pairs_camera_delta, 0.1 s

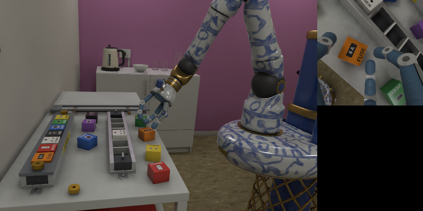R -48 49 872, -62 77 -16, -53 -26 81, 48, tips 0 -65 147, 13 8 147, -13 8 147. Base. Camera 1214, 6 -96 -28

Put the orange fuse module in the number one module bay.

position x=-1 y=+4 z=+1 grip=+1 thumb thumb_x=+0 thumb_y=+0 thumb_z=+0 index index_x=+0 index_y=+0 index_z=+0 middle middle_x=+0 middle_y=+0 middle_z=+0
